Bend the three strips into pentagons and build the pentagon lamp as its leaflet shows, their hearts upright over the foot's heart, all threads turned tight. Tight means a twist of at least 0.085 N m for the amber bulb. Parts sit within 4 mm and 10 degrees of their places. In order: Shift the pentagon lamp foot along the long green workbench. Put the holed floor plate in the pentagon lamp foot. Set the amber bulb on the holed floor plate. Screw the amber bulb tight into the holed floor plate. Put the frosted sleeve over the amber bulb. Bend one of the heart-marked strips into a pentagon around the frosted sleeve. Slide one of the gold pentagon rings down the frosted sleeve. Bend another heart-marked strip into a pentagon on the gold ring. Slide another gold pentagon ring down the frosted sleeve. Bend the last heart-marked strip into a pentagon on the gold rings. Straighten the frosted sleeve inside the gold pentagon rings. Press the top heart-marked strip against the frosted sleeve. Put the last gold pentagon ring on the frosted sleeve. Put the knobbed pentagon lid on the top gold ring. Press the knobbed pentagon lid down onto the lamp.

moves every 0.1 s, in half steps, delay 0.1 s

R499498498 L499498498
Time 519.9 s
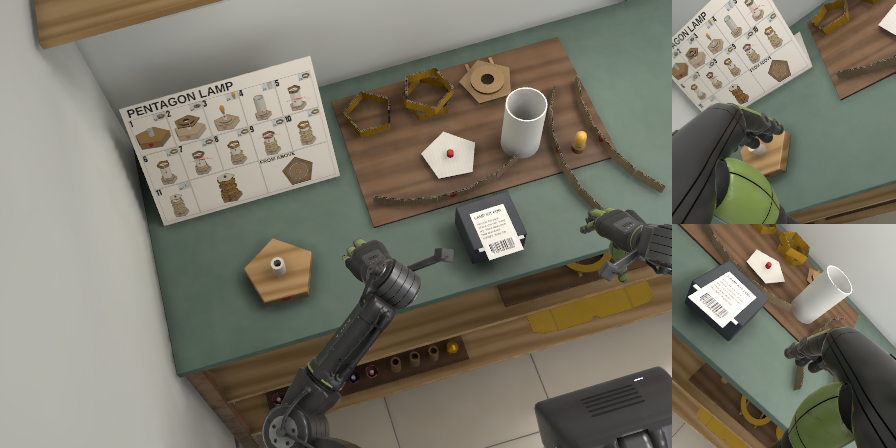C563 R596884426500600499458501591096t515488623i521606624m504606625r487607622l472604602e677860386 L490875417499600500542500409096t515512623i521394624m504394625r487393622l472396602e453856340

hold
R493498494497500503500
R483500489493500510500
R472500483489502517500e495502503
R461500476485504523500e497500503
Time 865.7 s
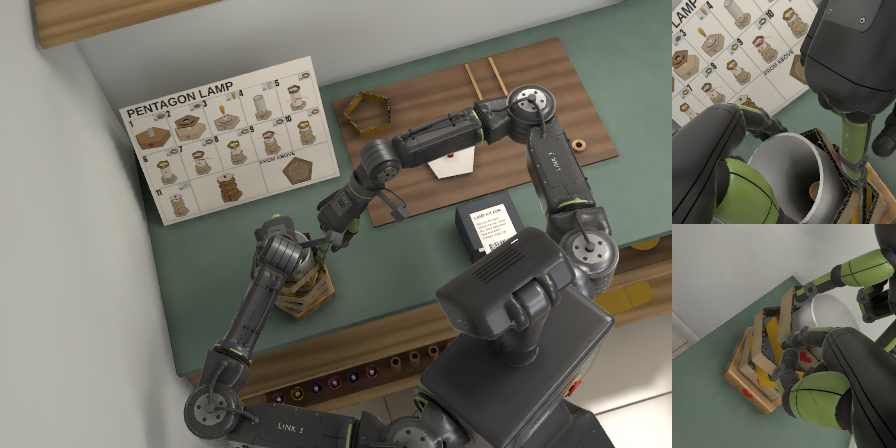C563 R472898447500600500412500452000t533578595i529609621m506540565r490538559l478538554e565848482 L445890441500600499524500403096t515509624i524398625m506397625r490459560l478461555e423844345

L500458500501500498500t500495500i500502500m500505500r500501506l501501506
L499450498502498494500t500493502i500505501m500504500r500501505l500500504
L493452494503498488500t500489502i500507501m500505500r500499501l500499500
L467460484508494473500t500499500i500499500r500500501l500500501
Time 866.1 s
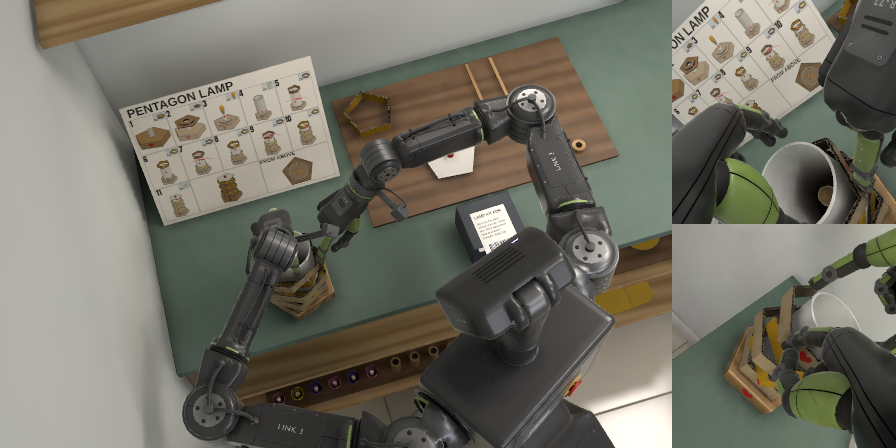C563 R473898447500600500412500452000t533578595i529609621m506540565r490538559l478538554e565848482 L445881441504600501525500403087t515503625i524401626m506401625r490460565l479461559e423841344

L440478472512490458500t500496500i500501500m500503500r499500500l500500499
L429506464515488448500t500502499i500502500r500500502l500501501
L431530465517488449500t500499500i500502500r500500501
L446546471518488453500t500502499i500501499e501552448
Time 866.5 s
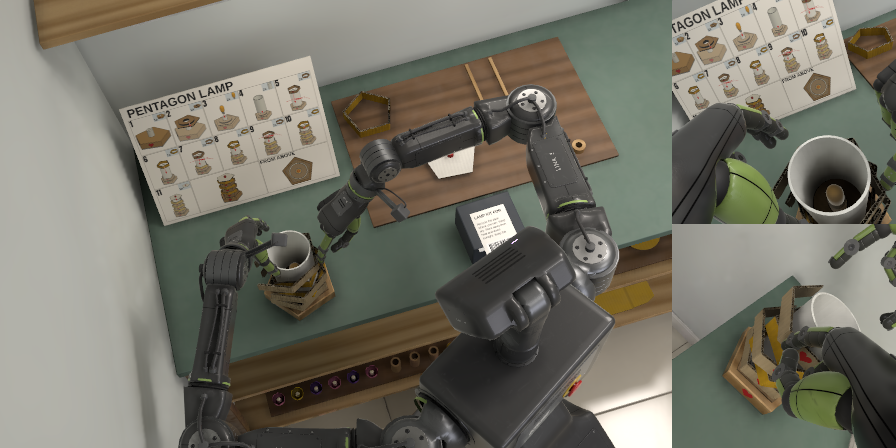C563 R472898447500600500412500452000t533578595i529609621m506540565r490538559l478538554e565848482 L432882435538591513532500405083t515502625i524403626m506404625r490460566l478461559e421850329

L466548482516490461500
L484530491509494478500
hold
hold
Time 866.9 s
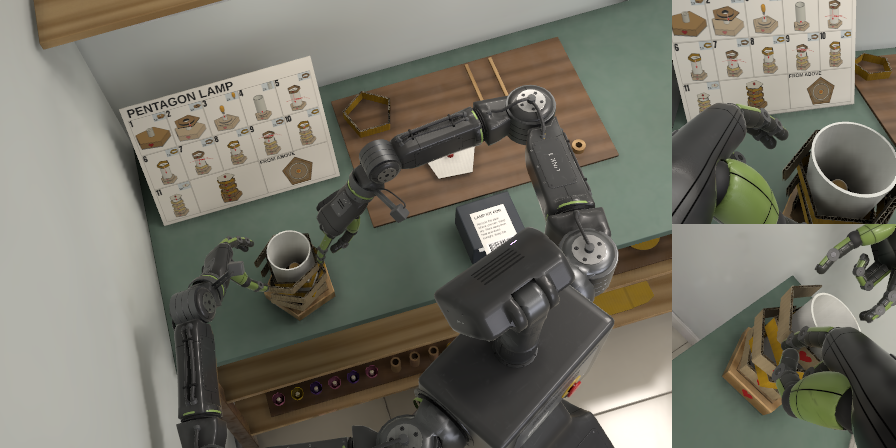C563 R472898447500600500412500452000t533578595i529609621m506540565r490538559l478538554e565848482 L427888433554581522537500407084t516503624i524404625m506404625r490460566l478461559e422856324

hold
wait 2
L504498499
L506498500
hold
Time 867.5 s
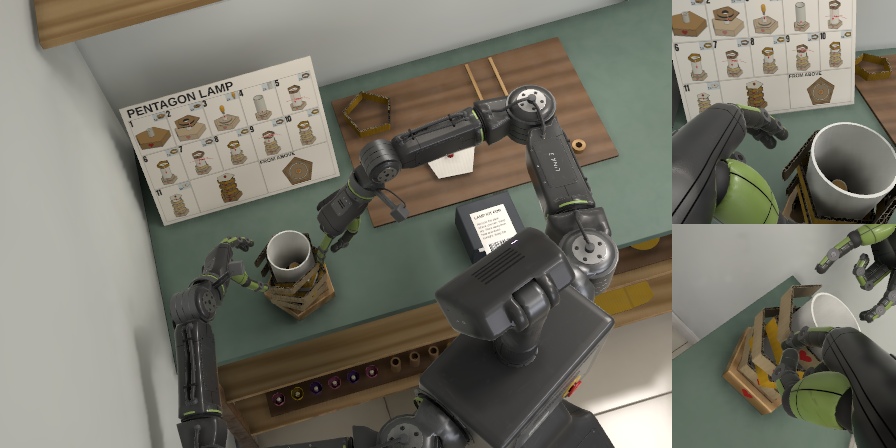C563 R472898447500600500412500452000t533578595i529609621m506540565r490538559l478538554e565848482 L428888433554582521537500407085t516503624i524404625m506404625r490460566l478461559e422856324

hold
hold
R527498502500502500500 L503500497t499503500i500497500m500497500
R545496509 L506506493500498500500
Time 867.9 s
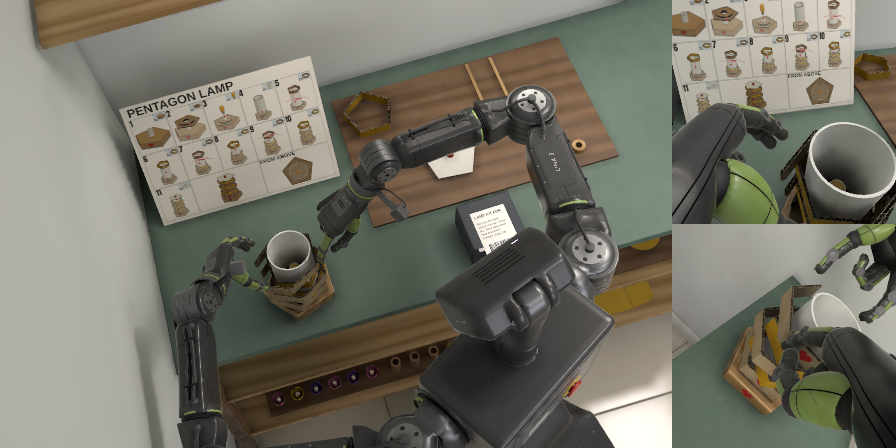C563 R474898447500600500412500453000t533578595i529609621m506540565r490538559l478538554e567848483 L428889433554582521537500407086t515504624i524403625m506403625r490460566l478461559e422856324

R531496530 L506518493
R504498543 L503528497
R477500529 L500532500
R462498503 L502528501t500498501i500502501
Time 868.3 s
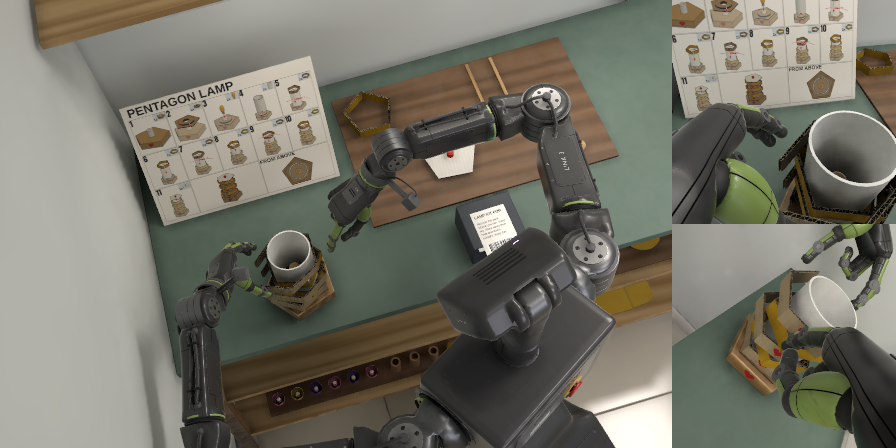C563 R476898454500600500412500453000t533578595i529609621m506540565r490538559l478538554e570849483 L429894432554582522537500407091t515506624i524400625m506401625r490460566l478461559e422859323

R469498493 L502514501t500493501i500505501m500503500r500500499l501500499
R485496494 Lt500495500i500505500m500505500r500499500l501500500
L504498501499498502500i500504500r500499500
L505498504i500500499m500501500r500500501
